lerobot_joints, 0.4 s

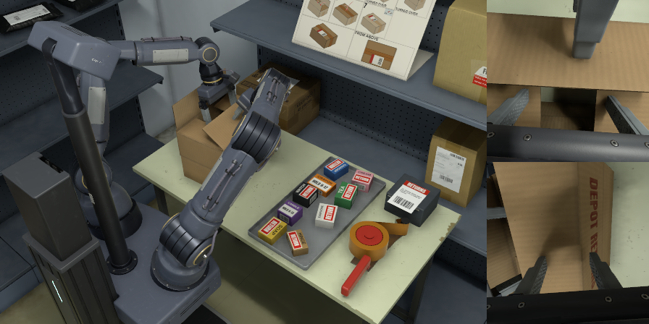R joints 1 28 26 85 0 66 18, 477 -32 212, -3 53 -85, 6 -85 -53, 60. L joints -20 28 3 82 -11 74 118, 481 67 200, 1 -18 -98, -100 -3 0, 110. Torso joints 360. Base. Camera -490 -941 1218, 54 52 -66, 66 -75 -5
{"right_j1.pos": 1.3, "right_j2.pos": 28.1, "right_j3.pos": 25.5, "right_j4.pos": 85.1, "right_j5.pos": 0.1, "right_j6.pos": 66.4, "right_j7.pos": 17.6, "right_grip.pos": 55, "left_j1.pos": -20.0, "left_j2.pos": 27.9, "left_j3.pos": 3.4, "left_j4.pos": 82.1, "left_j5.pos": -11.3, "left_j6.pos": 73.7, "left_j7.pos": 118.4, "left_grip.pos": 100, "t1.pos": 360.4, "forward.pos": 0.0, "left.pos": 0.0, "turn_left.pos": 0.0}

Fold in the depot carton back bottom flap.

{"right_j1.pos": 8.7, "right_j2.pos": 30.4, "right_j3.pos": 28.2, "right_j4.pos": 90.2, "right_j5.pos": 7.4, "right_j6.pos": 59.5, "right_j7.pos": 8.6, "right_grip.pos": 54, "left_j1.pos": -21.3, "left_j2.pos": 26.8, "left_j3.pos": 3.5, "left_j4.pos": 76.6, "left_j5.pos": -11.6, "left_j6.pos": 81.1, "left_j7.pos": 117.5, "left_grip.pos": 64, "t1.pos": 359.8, "forward.pos": -0.1, "left.pos": 0.1, "turn_left.pos": 0.0}
